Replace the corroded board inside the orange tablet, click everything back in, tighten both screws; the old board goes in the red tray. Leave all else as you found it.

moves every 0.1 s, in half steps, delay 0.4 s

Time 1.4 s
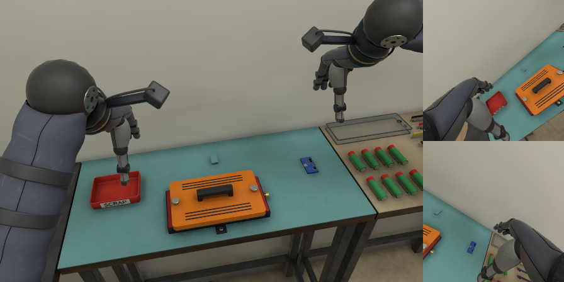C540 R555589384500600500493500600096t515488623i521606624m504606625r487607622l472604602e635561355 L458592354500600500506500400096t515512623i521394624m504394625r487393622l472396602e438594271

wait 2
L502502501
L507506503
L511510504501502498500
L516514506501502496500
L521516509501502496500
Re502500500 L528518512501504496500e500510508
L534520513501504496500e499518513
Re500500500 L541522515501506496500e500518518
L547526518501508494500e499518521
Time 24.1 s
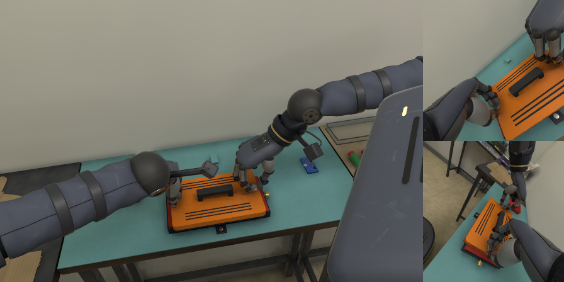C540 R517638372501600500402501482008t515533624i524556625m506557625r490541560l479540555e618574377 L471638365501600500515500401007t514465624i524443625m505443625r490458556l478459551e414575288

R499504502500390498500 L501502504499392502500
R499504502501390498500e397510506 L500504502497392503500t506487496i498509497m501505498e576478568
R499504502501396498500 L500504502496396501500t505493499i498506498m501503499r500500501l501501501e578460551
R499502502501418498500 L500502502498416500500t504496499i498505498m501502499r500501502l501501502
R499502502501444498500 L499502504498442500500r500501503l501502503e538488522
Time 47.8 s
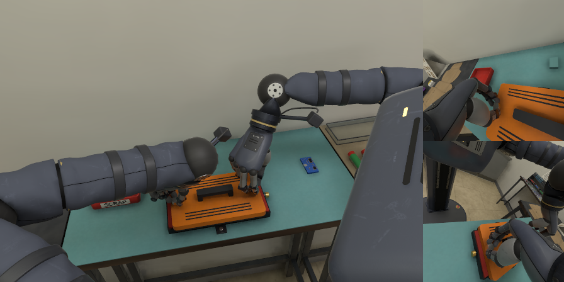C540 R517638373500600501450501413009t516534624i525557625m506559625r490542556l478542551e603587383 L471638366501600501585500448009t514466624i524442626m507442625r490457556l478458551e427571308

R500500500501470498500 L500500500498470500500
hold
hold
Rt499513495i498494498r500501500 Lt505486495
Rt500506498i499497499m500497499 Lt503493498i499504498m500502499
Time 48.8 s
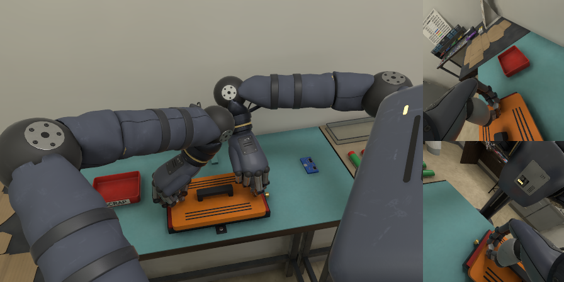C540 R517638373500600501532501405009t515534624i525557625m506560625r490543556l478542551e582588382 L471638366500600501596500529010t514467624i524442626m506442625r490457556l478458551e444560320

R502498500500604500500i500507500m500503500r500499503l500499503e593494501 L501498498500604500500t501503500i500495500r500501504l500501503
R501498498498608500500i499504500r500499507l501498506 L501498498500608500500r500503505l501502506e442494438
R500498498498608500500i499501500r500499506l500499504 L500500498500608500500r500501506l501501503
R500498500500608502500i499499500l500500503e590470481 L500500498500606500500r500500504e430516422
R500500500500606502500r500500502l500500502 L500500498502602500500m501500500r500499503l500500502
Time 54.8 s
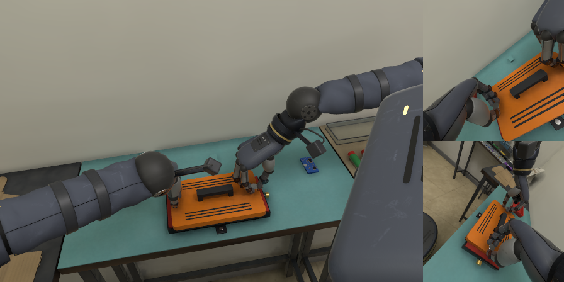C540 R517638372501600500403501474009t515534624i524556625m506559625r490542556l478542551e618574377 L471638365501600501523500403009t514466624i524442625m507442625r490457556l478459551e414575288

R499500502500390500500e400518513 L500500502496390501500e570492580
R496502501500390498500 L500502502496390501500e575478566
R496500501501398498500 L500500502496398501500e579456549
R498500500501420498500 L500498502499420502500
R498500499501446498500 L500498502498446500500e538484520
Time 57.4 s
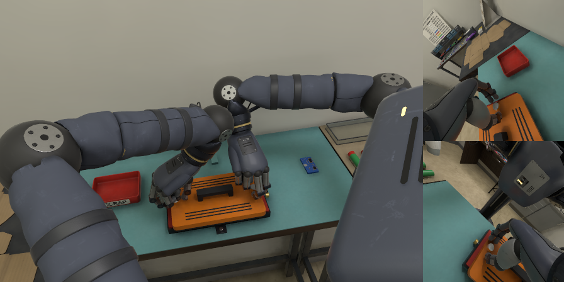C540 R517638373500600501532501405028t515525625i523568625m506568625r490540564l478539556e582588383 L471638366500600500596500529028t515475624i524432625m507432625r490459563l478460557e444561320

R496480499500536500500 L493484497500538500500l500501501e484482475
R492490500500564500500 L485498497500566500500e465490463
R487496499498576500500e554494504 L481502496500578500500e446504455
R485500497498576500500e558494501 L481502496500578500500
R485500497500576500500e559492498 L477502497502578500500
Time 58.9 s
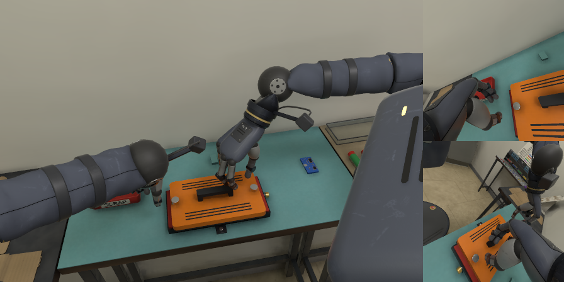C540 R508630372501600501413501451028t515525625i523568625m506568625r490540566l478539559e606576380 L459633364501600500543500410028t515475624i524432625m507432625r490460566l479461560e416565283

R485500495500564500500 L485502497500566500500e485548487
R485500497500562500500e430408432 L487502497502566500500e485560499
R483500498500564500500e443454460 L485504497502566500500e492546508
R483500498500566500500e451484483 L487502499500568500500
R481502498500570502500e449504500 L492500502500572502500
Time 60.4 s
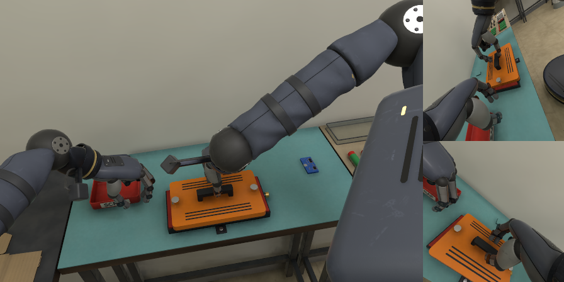C540 R494632369500600501486499599028t515525625i523568625m506568625r490540566l478539559e568548362 L449634362501600501413501450028t515475624i524432625m507432625r490460566l479461560e408585276

hold
hold
L500500500
hold
R500500500
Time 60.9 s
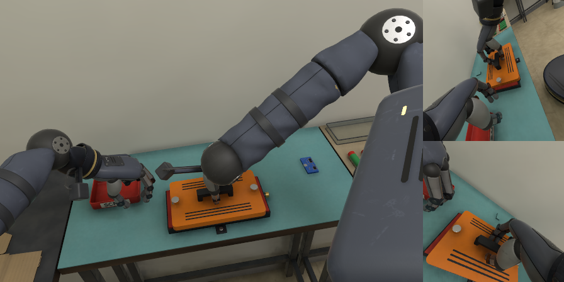C540 R494638369500600501494499600028t515525625i523568625m506568625r490540566l478539559e564551363 L449634363500600501414501450028t515475624i524432625m507432625r490460566l479461560e408585276

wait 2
Li499499500
Lt500505501i499493502m499505497
Lt500517502i497481502m499517485
Lt500529501i494471500m499525465
Lt501531498i494472497m500518457
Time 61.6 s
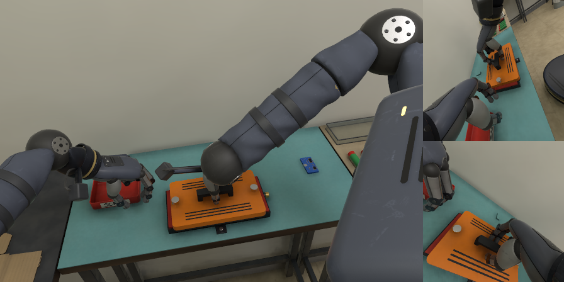C540 R494638369500600501493499600028t515525625i523568625m506568625r490540566l479539559e564551363 L449634362500600501414501450028t515475624i524432625m507432625r490460566l479461560e408585276

Li495482496m501507471
Lm501499485
Li498498499
hold
Lm500500499
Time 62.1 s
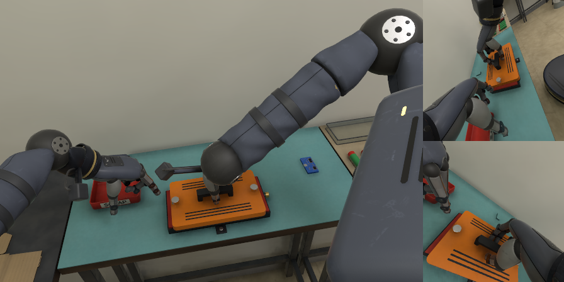C540 R494638369500600501493499600028t515525625i523568625m506568625r490540566l478539559e564551363 L449634362500600501414501450063t515506625i518398625m505458583r490460566l479461560e408585276

Rt500502500i500498500m500499500 Lt500496501i500502501
R500500500t500506500i500495500m500495500 L500502500t500486501i500510501
Ri500495500 L500504500t500485500i500512501
Rt500505500i500495500m500495500 Lt500488496i500512496
Rt500505500i500495500m500495500 Lt499491490i500511489
Rt500505500i500494500m500495500 Lt500489484i501512483
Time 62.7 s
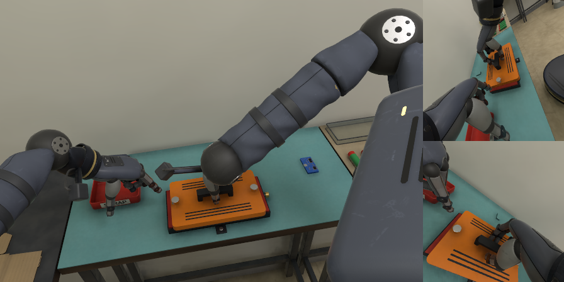C540 R494638369500600501493499600026t515526625i523567626m506567625r490540566l478539559e564551363 L449634362500600501414501450067t516509624i515398625m506456575r490460566l479461560e408585276

Rt500500499i500494500m501500500 Lt501490487i501510487
Rt500504499i500498499m500498499 Lt501488491i501510493
Rt501514495i499494497m500493496r500500499l500500499 Lt501490497i501510499
Rt503524492i498490496m499488495r500500497l501500497 Lt501487499i501512500
Rt503527489i498487495m499487494 Lt501492500i501505500
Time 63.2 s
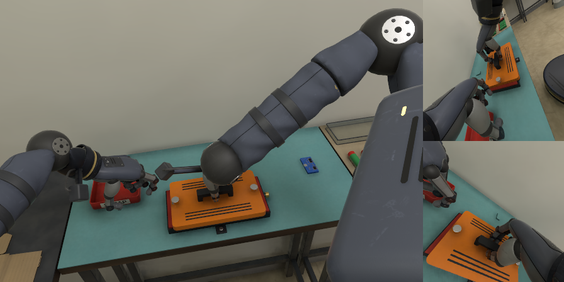C540 R494638369500600501493499600013t515532625i524560626m506561626r490540566l478539559e564551363 L449635363500600501414501450036t516489615i516419614m506456574r490460566l479461560e408586276

Rm499489495r500500497l501501497 Li501505500
Ri497487495r500500497 Lt500499500
Rl500500498 Lt499504499i500504498m500500499l500500499
R500496500r500500497l500500498 Lt500504500i500501500m501500500l500499500
R502494501 Lt500500499i500502499m500500501
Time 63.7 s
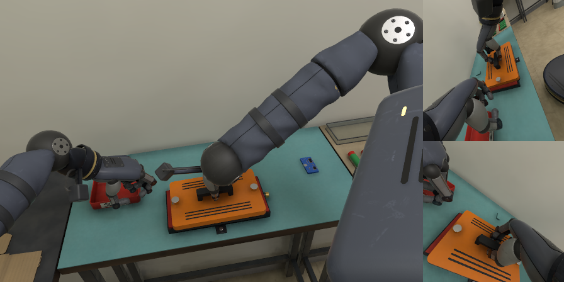C540 R494638369500600500493500600007t515537624i524558625m506558624r490540563l479539557e564551363 L449635362500600501414501450010t518471607i518434608m506456574r490460566l479461560e408586276

R502492501r500501497l500501498 Lt501493498i501506498m500500498r500500498l500500498
R502492501 Lt500499500i500499500m500500499r500500499l501500500
Lt500500501m500500501r500500501
Ri498486495r499501499l500501498 Lt500500501m500500502l500500501
hold
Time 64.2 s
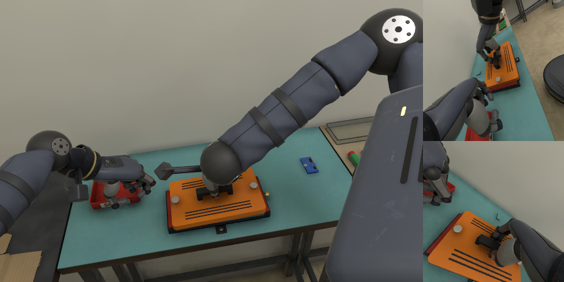C540 R494637369500600500493500600006t515537623i523559625m505558624r491540559l479540553e564551363 L449635362500600501414501450010t517472606i518438607m507457574r490460566l478461560e408586276

Lt500499500
Rm500491496r500501499
hold
hold
hold
hold
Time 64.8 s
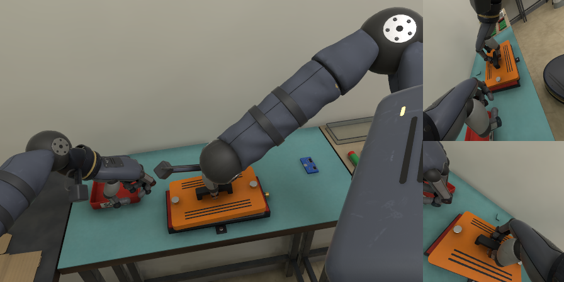C540 R493637369500600500493500600006t515537624i523558625m506558624r490542557l478542551e564550363 L449635362500600501414501450007t518469606i518437607m507457575r490460566l478461560e408586276

L504498501
hold
L502500500
hold
R502496501
hold
R500496500
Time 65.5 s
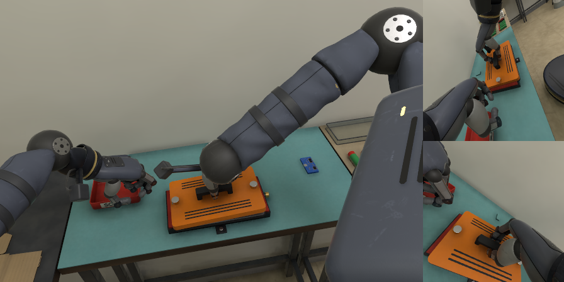C540 R494637369500600500493500600006t515537624i523558625m506558624r490542556l478542551e564550363 L449635363500600501414501450008t518469606i518437608m507457575r490460566l478461560e408585277

R500494500
R500494500
hold
R500498500
hold
hold
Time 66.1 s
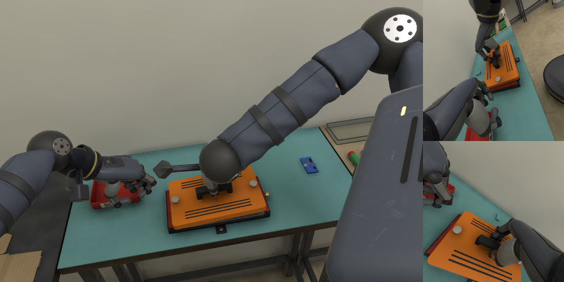C540 R493636369500600501493499600006t515537623i523558625m506558624r490542556l478542551e564550362 L449635362500600501414501450008t518469606i518437607m507457575r490460566l478461560e408586276

Re499494496
hold
Re498494499 Le500496502
Re494492501 Le500494502
R502500500e493490504 Le499490502
Re491488504 Le499486502
Re491488504 L500502500e499482502
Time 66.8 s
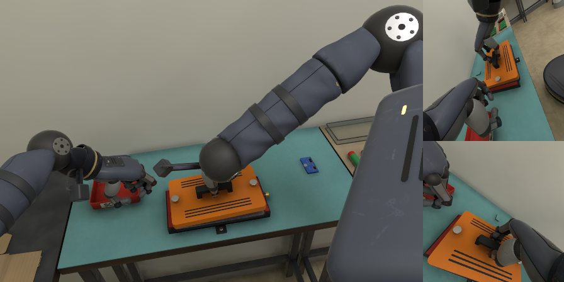C540 R493636369500600501493499600006t515537623i523558625m506558624r490542556l478542551e564549362 L449635363500600501414501450008t518469606i518437608m507457575r490460566l478461560e408585276

R500500500e489486505 Le499480504
Re487484505 Le499478504
Re485482506 Le499476504
Re485482506 Le499476504
Re485482506 Le499474504
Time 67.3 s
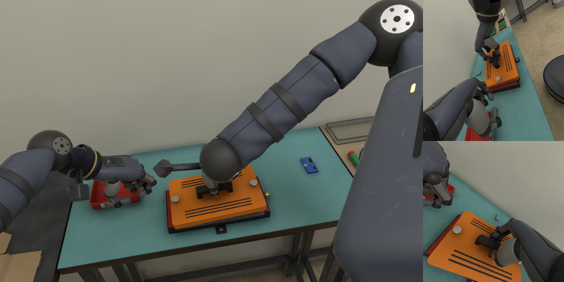C540 R494636369500600500493500600006t515537623i523558625m506558624r490542556l478542551e562547363 L449635363500600501414501450008t518469606i518437608m507457575r490460566l478461560e408582277

Re483482506 Le499472504
Re482480504 Le499470506
Re482482504 Le501472506
Re485484506 Le501474506
Rt504523491i498486494r500501500e485484506 Le501474506
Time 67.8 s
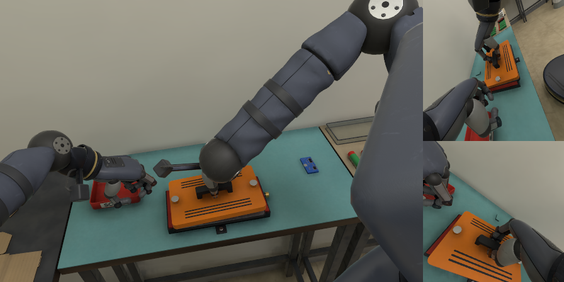C540 R493636369500600500493500600006t515537623i523558625m506558624r490542556l478542551e558542364 L449635363501600501413501450008t518469606i518437608m507457575r490460566l478461560e408576277

Re484484504 Le502474508
Re484486504 Le502474508
Re484486504 Le502474508
Re484484504 Le502474508
Re484484504 Le502472510
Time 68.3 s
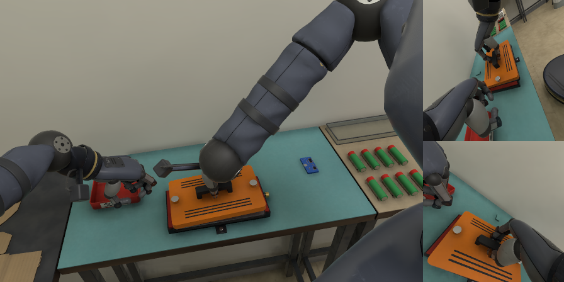C540 R493636369500600500493500600006t515537623i523558625m506558624r490543556l478542550e554538366 L449635363500600501414501450008t518469606i518437608m507457575r490460566l478461560e408568279

Re486486501 L500498500e502472510
Re488488501 Le502478508
Re492490502 Le502484508
Re494492501 Le501486506
Re494492501 Le501488506
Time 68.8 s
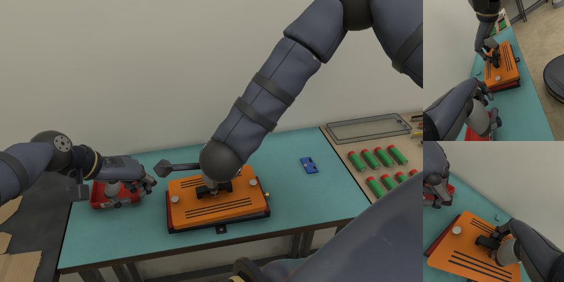C540 R493636369500600500493500600006t514536624i524558625m506558624r490543556l478542551e550534367 L449635363501600501414501450008t518469606i518437608m507457575r490460566l478461560e408561281

R500496498
Re498494500 Le501492504
hold
L500496500
hold
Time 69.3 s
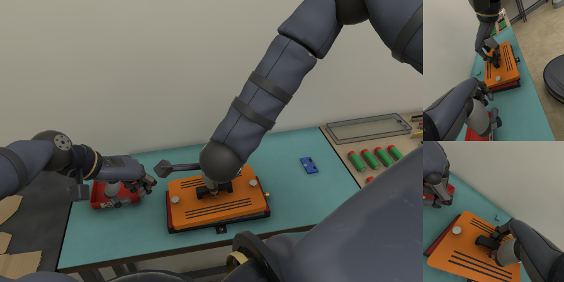C540 R493636369500600501493499600006t514536624i524558625m506558624r490543556l478542551e547532367 L449635363501600501414501450008t518469606i518437608m507457575r490460566l478461560e409556282

hold
R504494499t505524490
R522480499e529496520
R543468500e561502539
R566476503e584522552
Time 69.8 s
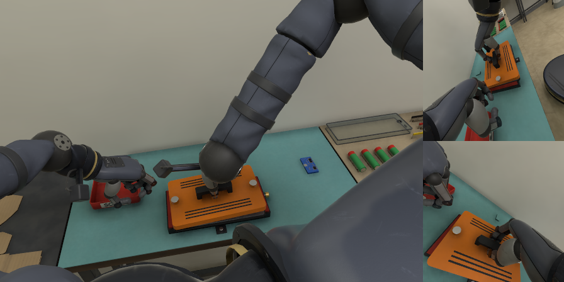C540 R493636369500600501493499600006t514536624i524558625m506558624r490543556l478542551e547531367 L449635363500600501414501450008t518469606i518437608m507457575r490460566l478461560e409555283

R585490502e597538553
R591498501e609548550
R590500499e613556541
R590500499e605542528
R590498499
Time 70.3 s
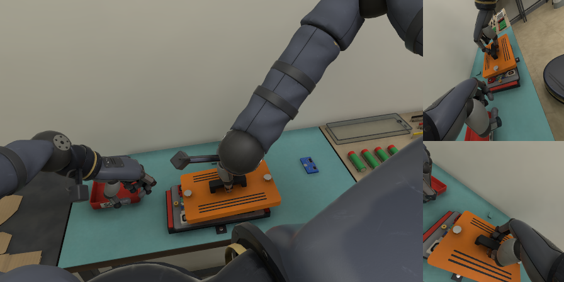C540 R504631369500600501493499600006t515536624i524558625m506558624r490543556l478542551e558533374 L449635362501600501414501450008t518469606i518437608m507457575r490460566l478461560e409555283

R590500499
R590500499e597512504
R590500499e615530497
R591502501e622538487
R589514502e622546475 Le500500500
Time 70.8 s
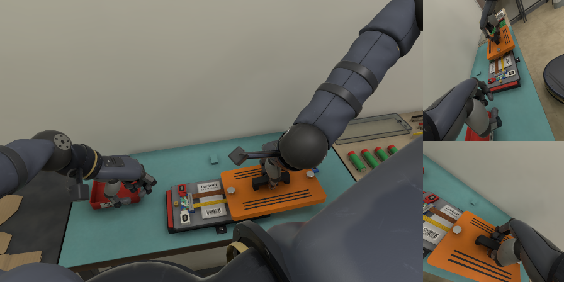C540 R528631369500600501493499600006t515536624i524558625m506558624r490543556l478542551e585543383 L449635363500600501414501450008t518469606i518437608m507457575r490460566l478461560e409555283

R580528499i497486494m500492497e617558466
R557540499e587558467
R531544501e549554474
R513530501
hold
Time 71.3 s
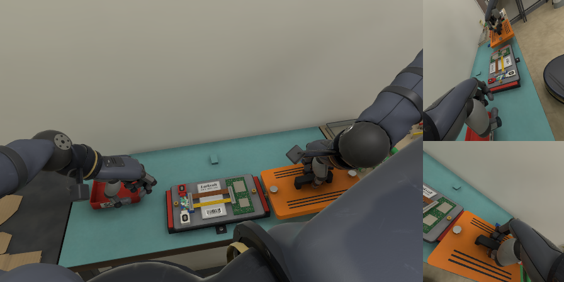C540 R552634370500600500493499600006t515536624i524558625m506558624r490543556l478542551e615551381 L450635363500600501414501450008t518469606i518437608m507457575r490460566l478461560e409555283

hold
hold
R500504498498502500500 L528504504500516500500
R500512498496504501500 L558508511500532498500
R500514500496504501500 L580514516500540498500
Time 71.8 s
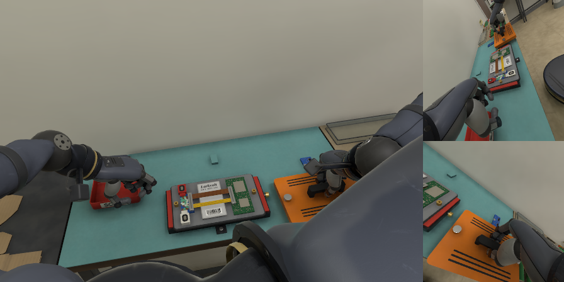C540 R558641370500600500493500600006t515536624i524558625m507558625r490543556l478542551e628561376 L449635363500600501414501450008t518469606i518437608m507457575r490460566l478461560e409555283

R500512500 L589516518501540498500
R500508500 L592516517501540498500e535518568
R500504498 L588516514501540498500e539514569
L566520511500538498500
L543524506500536498500
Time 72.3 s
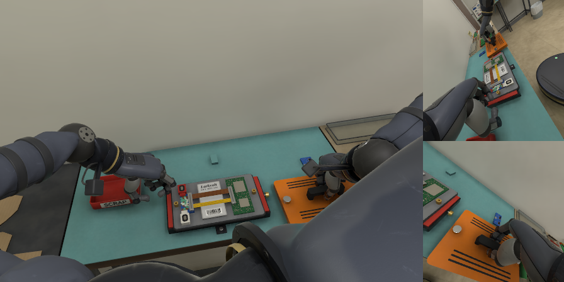C540 R558643370500600498496502600006t515536624i524558625m507558625r490543556l478542551e627562376 L462637365502600500404502470008t518469606i518437608m507457575r490460566l478461560e412558291

L521516503501522498500
hold
L500498500
L500498500500500500500
hold
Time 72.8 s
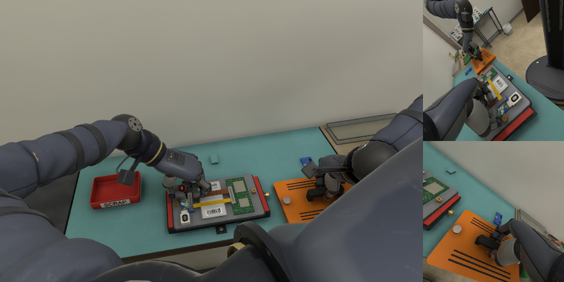C540 R558644369500600498495502600006t515536624i524558624m507558625r490543556l478542551e627563376 L480642368504600500400504505008t518469606i518437608m507457575r490460566l478461560e422564307

hold
hold
hold
hold
hold
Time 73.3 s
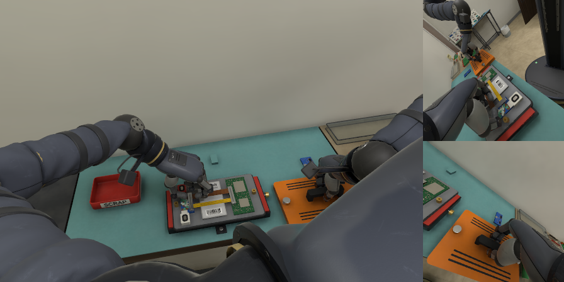C540 R558644369500600498495502600006t515536624i524558625m507558625r490543556l478542551e627563376 L480642368504600500400504506008t518469606i518437608m507457575r490460566l478461560e422565308

L498500499
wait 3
R500498502t503512496i499493498m499496498 L500508500
R501496504t500501500i500499500m500499500 L500516502498502500500
Rt500499500i500502500m500501500 L500516502
R499498504t500498500i500503500m500502500 L500510500500500500500
Rt500498499i500504500m500504499
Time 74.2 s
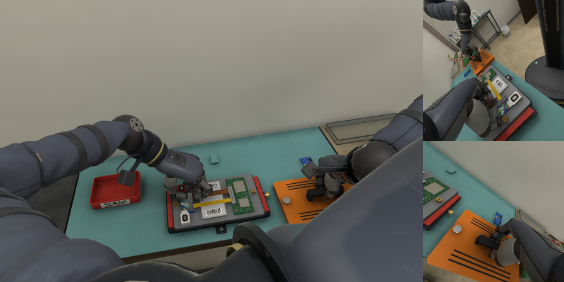C540 R558644369500600498495502600006t515536624i524558625m507558625r490543556l478542551e627563376 L480642368504600500400504505008t518469606i518437608m507457575r490460566l478461560e422565308

Rt500492499i500509500m500509499r500499502l500499501
Rt500485500i500515500m500516499r500500504l500498505
Rt500488500i500511500r500499504l500499504
Rt500493501m500506501r500497504l501498504
Ri500501501m500500501r500498504l501499504
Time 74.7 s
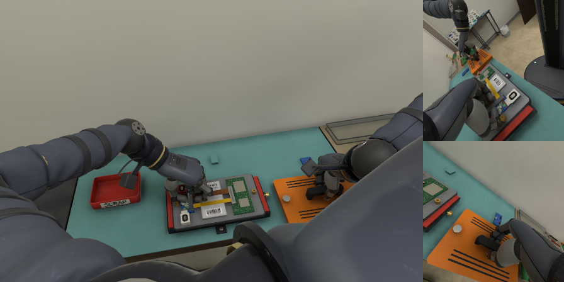C540 R558644370500600498495502600013t515533624i524561625m507561625r490543556l478542551e627563375 L480645369504600500400504506008t518469606i518437608m507457575r490460566l478461560e423567309

Rr500499505l501499504
R500498498
R500488500
R502478500l500500501
R502474500
